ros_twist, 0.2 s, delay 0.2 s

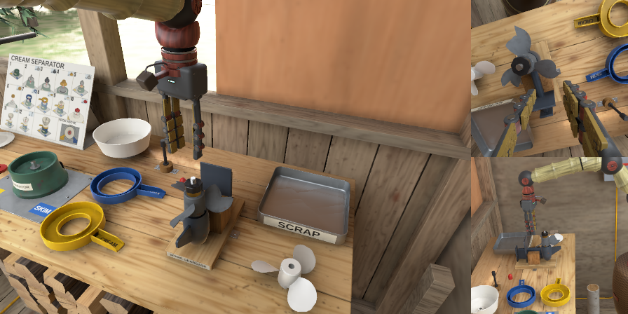R 608 -182 249, 0 0 -100, 53 85 0, 47. Camera 71 -291 579, 83 0 -55, 2 -100 3

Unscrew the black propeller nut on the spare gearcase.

twist: {linear: {x: -0.118, y: -0.036, z: -0.025}, angular: {x: 0.02, y: 0.02, z: -0.57}}
gripper: {position: 0.047}
